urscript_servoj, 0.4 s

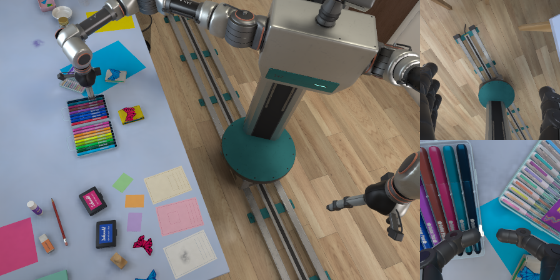R joints 98 109 -108 72 -93 80 -67, 243 -798 22, -7 -4 -100, -85 -52 8, 18, tips 0 -21 133, 23 103 129, 0 15 131, -23 101 130. L joints 123 12 -122 45 -51 98 -63, 661 129 368, 0 0 -100, 0 -100 0, 126, tips 0 76 145, 23 -74 147, 0 -74 147, -23 -74 147. Torso joints 570. Base. Camera 1004 -278 1115, -52 0 -86, -19 98 11
servoj([1.7035, 1.9032, -1.8931, 1.2592, -1.6231, 1.3999, -1.1735]) # right
rq_move(218) # right
set_thumb([0.000, -0.021, 0.133]) # right
set_index([0.023, 0.103, 0.129]) # right
set_middle([0.000, 0.015, 0.131]) # right
set_ring([-0.023, 0.101, 0.130]) # right
servoj([2.1506, 0.2047, -2.1243, 0.7834, -0.8904, 1.7080, -1.1066]) # left
rq_move(0) # left
set_thumb([0.000, 0.076, 0.145]) # left
set_index([0.023, -0.074, 0.147]) # left
set_middle([0.000, -0.074, 0.147]) # left
set_ring([-0.023, -0.074, 0.147]) # left
set_torso([0.570])
set_base([0.000, 0.000, 0.0000])

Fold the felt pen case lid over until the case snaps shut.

servoj([1.6982, 1.9047, -1.8749, 1.2630, -1.6280, 1.4142, -1.1724]) # right
rq_move(226) # right
set_thumb([0.000, -0.017, 0.130]) # right
set_ring([-0.023, 0.103, 0.129]) # right
servoj([2.1505, 0.2056, -2.1243, 0.7847, -0.8906, 1.7071, -1.1062]) # left
set_base([0.000, 0.000, 0.0004])
